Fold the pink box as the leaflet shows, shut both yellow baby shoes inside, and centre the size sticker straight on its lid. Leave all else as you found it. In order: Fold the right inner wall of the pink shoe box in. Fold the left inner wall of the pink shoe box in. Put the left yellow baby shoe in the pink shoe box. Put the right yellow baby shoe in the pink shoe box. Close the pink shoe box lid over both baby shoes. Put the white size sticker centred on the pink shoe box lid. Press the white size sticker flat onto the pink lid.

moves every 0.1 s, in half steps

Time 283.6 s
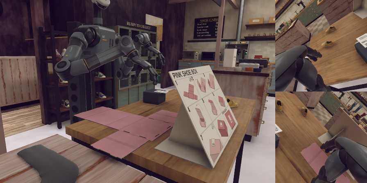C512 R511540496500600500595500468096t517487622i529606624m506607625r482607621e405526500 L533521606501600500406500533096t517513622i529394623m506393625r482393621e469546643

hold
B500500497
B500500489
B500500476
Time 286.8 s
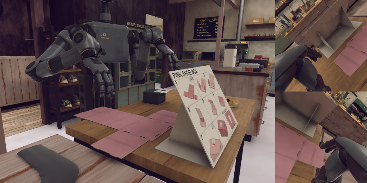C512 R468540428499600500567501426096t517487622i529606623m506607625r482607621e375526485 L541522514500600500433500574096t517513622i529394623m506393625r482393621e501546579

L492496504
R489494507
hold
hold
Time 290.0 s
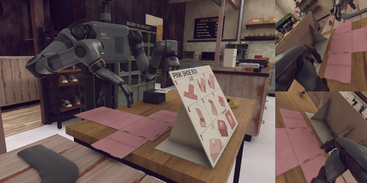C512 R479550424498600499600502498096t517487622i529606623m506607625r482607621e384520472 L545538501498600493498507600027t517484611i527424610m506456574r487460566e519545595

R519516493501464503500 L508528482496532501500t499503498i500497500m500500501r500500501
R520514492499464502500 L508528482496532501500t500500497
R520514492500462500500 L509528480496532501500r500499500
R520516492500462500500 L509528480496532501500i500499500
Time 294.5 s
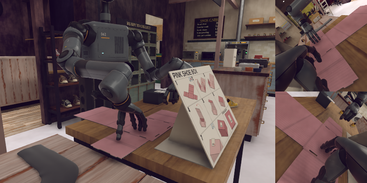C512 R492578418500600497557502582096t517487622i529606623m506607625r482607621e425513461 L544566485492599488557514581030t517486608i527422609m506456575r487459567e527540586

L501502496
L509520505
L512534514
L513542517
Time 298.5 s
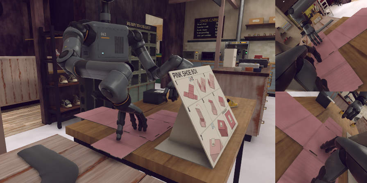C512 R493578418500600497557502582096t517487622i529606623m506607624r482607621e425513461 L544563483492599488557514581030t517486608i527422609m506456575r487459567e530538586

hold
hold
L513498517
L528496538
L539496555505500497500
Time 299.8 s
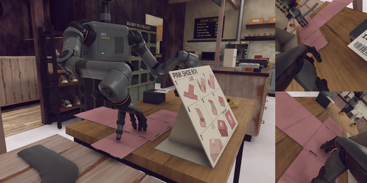C512 R492578418500600497557502582096t517487622i529606623m506607625r482607621e425513461 L568562523511598514556482581030t517486608i527422609m506456575r487459567e538533608

Rm500501500 L513502517507500498500
hold
hold
hold
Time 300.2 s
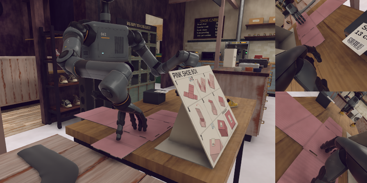C512 R492578418500600497557502582096t517487622i529606623m506607625r482607621e425513461 L570562525512598517556479580030t517486608i527422609m506456575r487459567e539533609

hold
Lt504498501i500497501m500500501
Lt525485504i502482505m500500515r500501506
Lt545462497i504458502m500471544r500493531
Lt548442482i505448491m500419542r497453552
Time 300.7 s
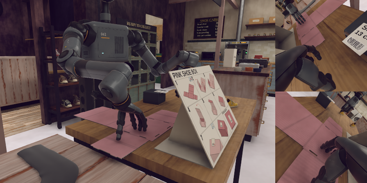C512 R492578418500600497557502582096t517487622i529606623m506607624r482607621e425513461 L570562525512598517556479580027t542473612i529402615m506454594r487461576e539533609

Lt525432467i504460487m500399513r492403528
Lt499446468i503476485m500423487r492409503
Lt487468480i501490491m500466482
Lt486486491i501495495m500489491
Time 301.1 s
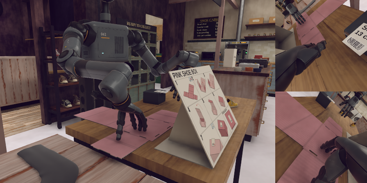C512 R492578418500600497557502582096t517487622i529606623m506607624r482607621e425513461 L570562525512598517556479580030t566403577i533359599m506354608r479365605e539533609

Lt492494497m500493493r499492492
Lt499499500i500501501m500496496
Lt517518511i499510510m500518513r500504504
Lt519548530i497521519m500567521r505548521
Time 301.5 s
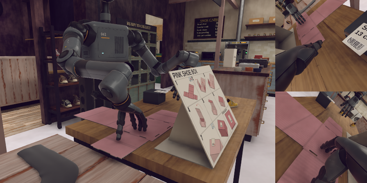C512 R492578418500600497557502582096t517487622i529606623m506607624r482607621e425513461 L570562525512598517556479580028t564401576i533360600m506352606r478358600e539533609

Lt498576544i496529522m500599492r508590503
Lt455590539i497528517m500584457r507590464
Lt444571521r504554452
Lt454544504m500510474
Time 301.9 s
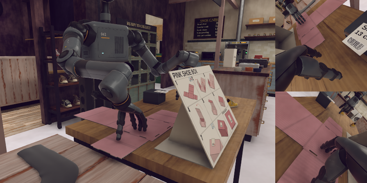C512 R492578418500600497557502582096t517487622i529606623m506607624r482607621e425513461 L570562525512598517556479580051t541493625i529395624m506455583r487458581e539533609

Lt478520497m500501492r500502490
Lt490508497r500501494
Lt496503499r500500495
L495506488497500501500t498492501i500502500
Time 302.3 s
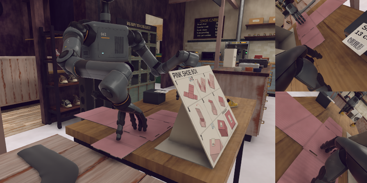C512 R492578418500600497557502582096t517487622i529606623m506607624r482607621e425513461 L570562525512598517556479580069t518513622i529398625m506456575r487460568e539533609

L478518457489500507500t499486502i499508500
L462528429484500512500t499489501i499510500
L455532418481500513500t499491499i499508499
L456534416481500513500t500491493i499508493
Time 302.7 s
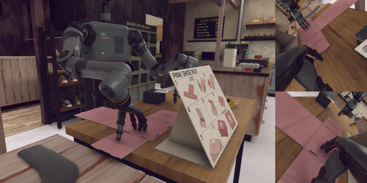C512 R493578418500600497557502582096t517487622i529606623m506607624r482607621e425513461 L562567513505600507557491582050t517499624i528409625m506456575r487460567e536536604

L456534416481500513500t500487485i499510487
Rm500501501 L456534421479498512500t501489488i500510489
L459534426479498512500t500493500i499507499m500500498r500499498
L466532436482500511500t500501498i500500497m500501500r500499500
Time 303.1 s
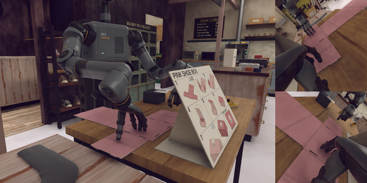C512 R492578418500600497557502582096t517487622i529606623m506607624r482607621e425513461 L552574496495600493557508582030t517485612i527421615m506456575r487460567e531539595

L476530457t500499499i500502498
L487528475t501489495i500511495m500500498r500500498
L494522486t500500497i500500497m500499500r500501500
L497516489t500498499i500502499m500500499r500500499
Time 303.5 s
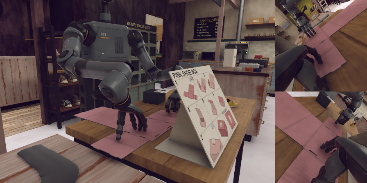C512 R492578418500600497557502582096t517487622i529606623m506607624r482607621e425513461 L548579489493599489557513581021t518479610i526428611m506456573r487460565e529540591

L495510490t499507498i500494498m500500502r500500502
L495510490t499505498r500500501
L494510487t499505498
L495508488
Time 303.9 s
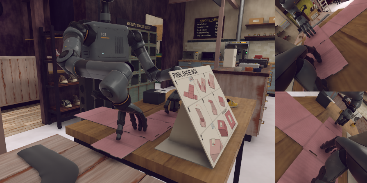C512 R493578418500600497557502582096t517487622i529606623m506607625r482607621e425513461 L547579487493599489557513581030t517486608i527422609m506456575r487460567e528540590

L496508492499500502500
hold
Lt500501499
R500518500 L499510496t500500499
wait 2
Rm500502500 L498510493
L496506492t500499499
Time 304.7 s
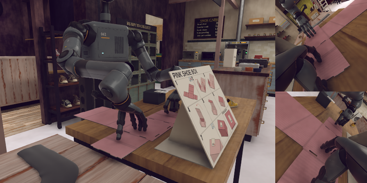C512 R493578418500600497557503582096t517487622i529606623m506607625r482607621e425513461 L546579486493599489557513581031t517487608i527422609m506456575r487460567e528540589

L496502492
Rm500503501 L496494492e492504498
L496484494t499498498
L496478494
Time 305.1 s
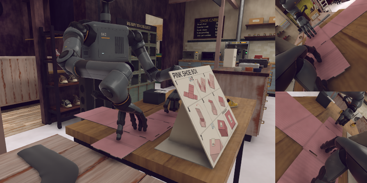C512 R493578418500600497557503582096t517487622i529606623m506607624r482607621e425513461 L546578486493599489557513581031t517487608i527422609m506456575r487460567e528540589

L497486495
Lt500498498
Lt500498498
R502518501 Lt500498498
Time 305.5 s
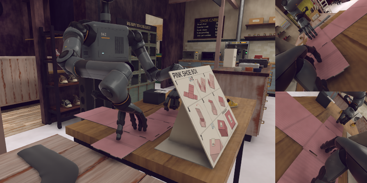C512 R492578418500600497557503582096t517487622i529606623m506607625r482607621e425513461 L546576486493599489557513581030t517486608i527422609m506456575r487460567e528540589

L496496492t500498498
L495484490t500498498
L494472486
L492468485t500498498
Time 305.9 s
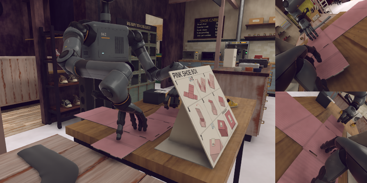C512 R493578418500600497557503582096t517487622i529606623m506606625r482607621e425513461 L546572486493599489557514581029t517485608i527422609m506456575r487460567e529540589

L491470482
Rm500504500 L492476485
L494484487
hold
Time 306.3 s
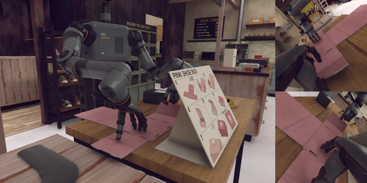C512 R492578418500600497557503582096t517487622i529606623m506607625r482607621e425513461 L545567484493599489557514581028t518484607i527422609m506456575r487460567e530539587

L499506496
L505522504t499500499
L511538512t499501499
L512546514
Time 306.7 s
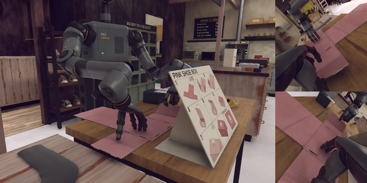C512 R492578418500600497557503582096t517487622i529606623m506607624r482607621e425513461 L545569485493599488557514581028t518484607i527422609m506456575r487460567e529539588

L511544512
L511532512
L511524512t500502500
Rm500502501 L506522506
